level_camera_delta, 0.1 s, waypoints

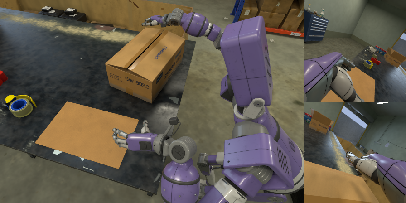R 8 626 1124, -31 93 21, -60 -36 72, 7, tips 69 88 86, 29 106 120, 6 113 128, -18 106 122. L -67 592 378, -36 47 80, 92 4 39, 96, tips 15 12 123, 21 -106 124, 4 -106 125, -13 -107 122. Camera 1703, 2 76 65, 100 -2 0

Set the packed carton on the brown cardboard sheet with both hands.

R450530516501473501499t500500500i500499501r500500500 L500500500
